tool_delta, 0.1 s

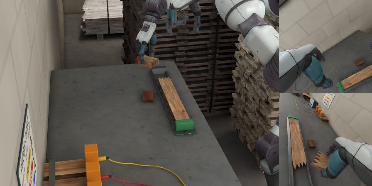R 19 856 1922, 2 100 0, -60 1 -80, 33, tips 21 21 153, 22 93 154, 9 55 79. L 151 575 1548, 0 100 0, 99 0 16, 53, tips 21 -8 153, 21 -107 155, 9 -54 93. Base. Camera 985, -1 48 88, 100 2 0

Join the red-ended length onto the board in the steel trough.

R515479503500499531485t502524495i503476495m500500500 L499500500500500500500t500501500i500501500m500500500 B500500500
